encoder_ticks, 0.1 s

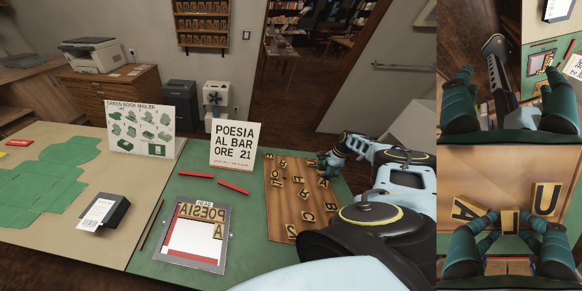R joints 33 78 -62 38 107 -65 -12, 299 -719 34, 0 0 -100, 82 -57 0, 34, tips 19 -25 131, 19 25 131, -19 25 131, -19 -25 131. L joints 94 119 -71 117 -57 109 -36, 245 432 350, 0 -39 -92, 72 -64 27, 112, tips 19 66 131, 19 -66 131, -19 -66 131, -19 66 131. Torso joints 801. Base. Camera 126 -35 654, 65 -30 -70, -42 -91 0
2426,2935,1339,2483,3265,1313,1914,34,19,-25,131,19,25,131,-19,25,131,-19,-25,131,3123,3397,1237,3381,1402,3293,1642,112,19,66,131,19,-66,131,-19,-66,131,-19,66,131,801,0,0,2048

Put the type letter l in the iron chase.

2425,2928,1339,2475,3264,1316,1910,25,19,-20,131,19,20,131,-19,20,131,-19,-20,131,3123,3398,1236,3381,1402,3293,1642,112,19,66,131,19,-66,131,-19,-66,131,-19,66,131,801,0,0,2048
